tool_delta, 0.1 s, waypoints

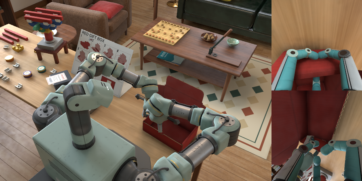R 122 945 840, 15 88 45, -86 34 -38, 9, tips 0 0 147, 16 10 108, -16 10 109. L 96 1039 945, 13 99 8, 12 -9 99, 8, tips 0 12 130, 7 0 126, -15 -10 133. Base. Camera 1806, 0 67 74, 100 0 0

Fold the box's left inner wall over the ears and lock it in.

R482520497509499504501t500500500i500500500m500500500 L500500500500500500492t500489492i490502493m522514480 B500500500
